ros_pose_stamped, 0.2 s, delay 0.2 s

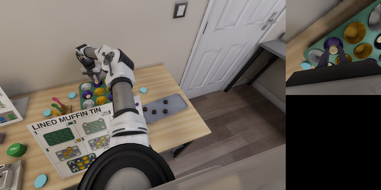R 907 124 67, 0 0 -100, -26 -96 0, 28. Base. Head -16 52. Camera 242 -21 669, 59 -17 -79, -28 -96 0
pose: {position: {x: 0.9071, y: 0.1244, z: 0.0670}, orientation: {x: 0.991, y: -0.133, z: 0.000, w: 0.002}}
gripper: {position: 0.0281}
base: {forward: 0.0000, left: 0.0000, turn_left: 0.000}
head: {pan: -0.281, tilt: 0.908}

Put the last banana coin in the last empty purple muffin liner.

pose: {position: {x: 0.9068, y: 0.1232, z: 0.0513}, orientation: {x: 0.991, y: -0.133, z: 0.000, w: 0.002}}
gripper: {position: 0.0268}
base: {forward: 0.0000, left: -0.0002, turn_left: 0.000}
